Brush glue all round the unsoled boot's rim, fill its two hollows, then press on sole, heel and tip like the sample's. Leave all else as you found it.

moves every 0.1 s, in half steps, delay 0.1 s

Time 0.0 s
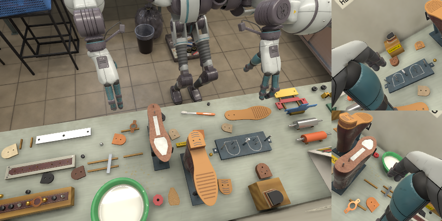C559 R456658367499600500527500404119t521486652i530630654m506630655e415606500 L596653377500600499471501596119t522514652i530370654m506370654e693623448

hold
B496499500
B485498502
B470496503
B456495504
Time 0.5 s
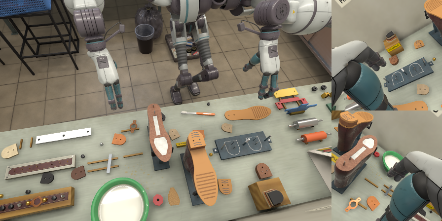C559 R456659369499600501528501404119t521486652i530630654m506630655e414606502 L596654380499600500471500596119t522514652i530370654m506370654e692623450

B446494505
B441493506
B441492506
B446493506
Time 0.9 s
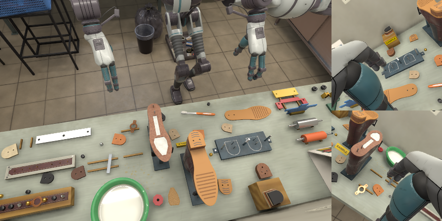C559 R448658390499600500529500404119t521486652i530630654m506630655e406605519 L588653404500600499470501595119t522514652i530370654m506370654e685623472

B454494505
B466496504
B481498502
hold
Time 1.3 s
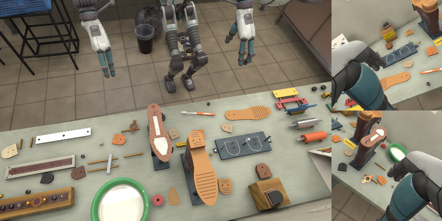C559 R443658406500600499530500405119t521486652i530630654m506630655e398606536 L583652421500600499468501595119t522514652i530370654m506370654e678623493

hold
hold
hold
hold
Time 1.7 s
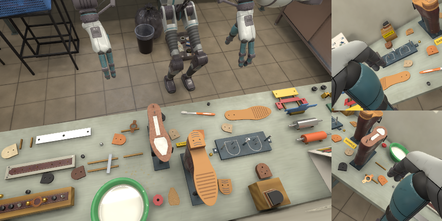C559 R444659404499600500530500405119t521486652i530630654m506630655e398606537 L583654420500600500468500595119t522514652i530370654m506370654e678623494

hold
hold
hold
hold
